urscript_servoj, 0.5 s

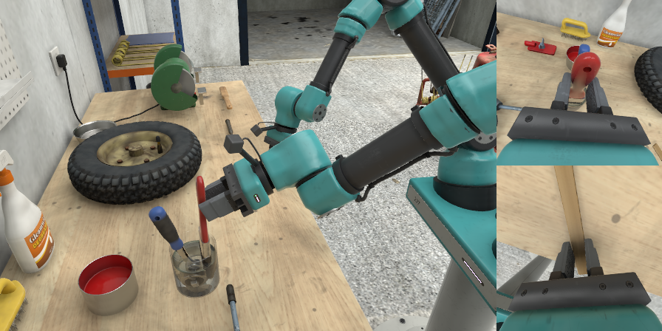R joints -3 29 121 -33 15 -4, 592 -238 18, 28 20 -94, 58 -82 0, 21. L joints -5 34 107 -147 37 138, 777 176 193, 92 13 -37, 14 -99 0, 28. Camera 733 700 592, -5 -85 -52, -100 8 -3
servoj([-0.0511, 0.5137, 2.1182, -0.5844, 0.2698, -0.0702]) # right
rq_move(199) # right
servoj([-0.0813, 0.5963, 1.8669, -2.5706, 0.6443, 2.4107]) # left
rq_move(179) # left

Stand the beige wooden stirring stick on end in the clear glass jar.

rq_move(252) # right
servoj([-0.0697, 0.6149, 1.8771, -2.6072, 0.6634, 2.4452]) # left
rq_move(254) # left
